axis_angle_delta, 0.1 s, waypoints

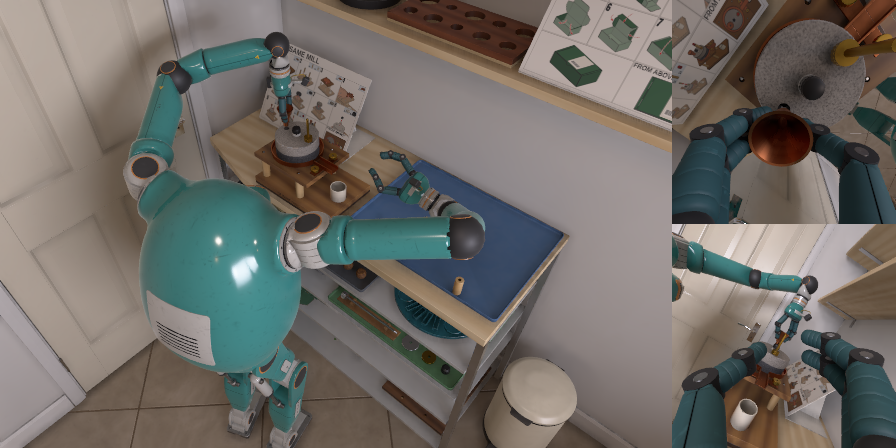R 382 -253 274, 16 95 25, 78 -28 55, 34, tips 0 -26 145, 12 25 147, -12 26 147. L 513 118 244, 4 -1 -100, -90 -44 -3, 22, tips 0 20 145, 12 -19 146, -12 -19 146. Base. Camera -655 -622 1198, 62 30 -73, 43 -90 0

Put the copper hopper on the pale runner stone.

right position: 0.0 0.1 0.0; gripper: 3.5; thumb: 0.0 -0.1 0.0; index: 0.0 0.0 0.0; middle: 0.0 0.0 0.0
left position: 0.0 0.0 -1.0; rotation: -0.99 -0.01 0.16 0.3; gripper: 0.8; thumb: 0.0 -0.8 -0.2; index: 0.0 0.6 -0.2; middle: 0.0 0.7 -0.2
base: 0.0 0.0 0.0
